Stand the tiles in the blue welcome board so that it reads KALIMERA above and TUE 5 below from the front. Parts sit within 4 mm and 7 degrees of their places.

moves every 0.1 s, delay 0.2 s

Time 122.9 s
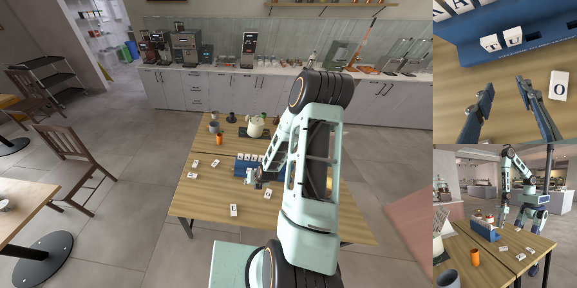C545 R548687359499594533599506487047e551534325

R484504481481497502500
R485503481481497503500
R484501481482497502500
R483500480482497502500
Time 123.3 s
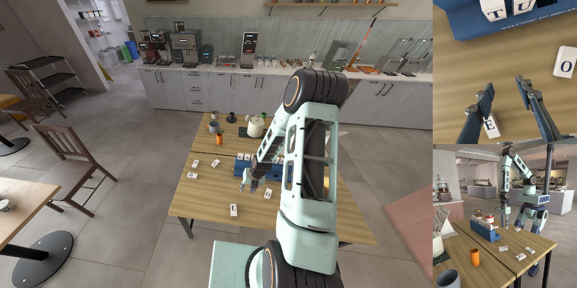C545 R542689351495600506599506489047e548534325

R483499481481497501500
R483497482481497501500
R480495483482496500500
R479494484482496499500
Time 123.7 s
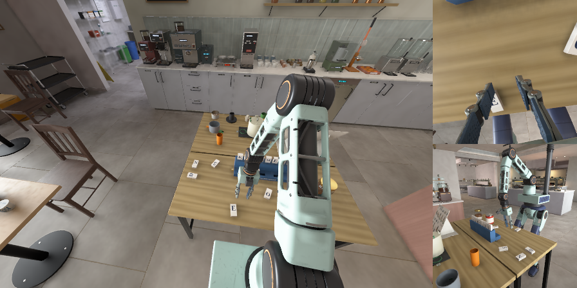C545 R534689343492597478599506492047e546538328

R481496486483496498500
R484499490486497498500
R488500493490498498500
R492501496494499498500
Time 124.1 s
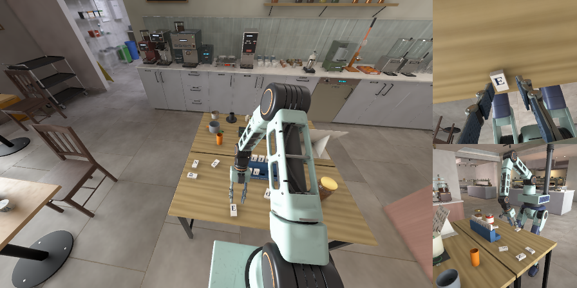C545 R525687337496588453600503496047e539544333

R496501498497499499500
hold
R500500499
hold
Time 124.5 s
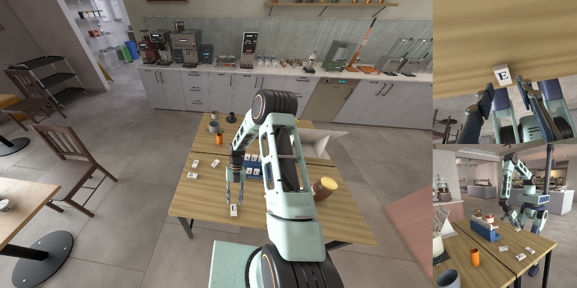C545 R522687335499584446600500498047e535549336

hold
R499512501501500500500
R499522501501501500494
R499523501501501500500
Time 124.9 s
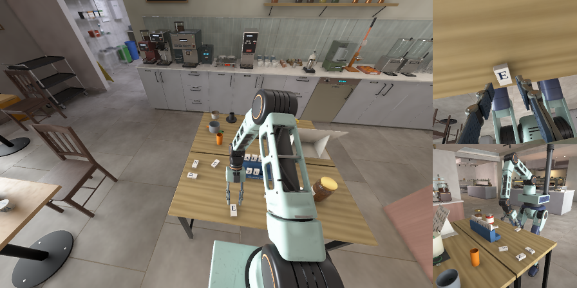C545 R522688335498585447600501498047e535549336

R499518500501500500494
R499510500
R500504501
hold
